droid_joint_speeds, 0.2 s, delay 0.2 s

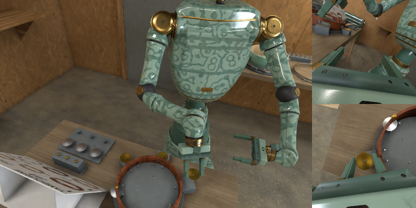R joints 36 15 -44 88 45 -94 -118, 544 -105 917, 47 7 -88, 16 -99 0, 48. L joints 37 26 -59 44 -74 107 -149, 383 120 885, -27 -96 -7, -95 26 15, 110. Torso joints 431. Base. Camera 953 -275 1590, -77 2 -63, -1 100 4

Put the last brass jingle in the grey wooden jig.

[0.00, 0.00, 0.00, 0.00, 0.00, 0.00, 0.00, 0.64, 0.00, 0.00, 0.00, 0.00, 0.00, 0.00, 0.00, 0.00, 0.000, 0.000, 0.000, 0.00]
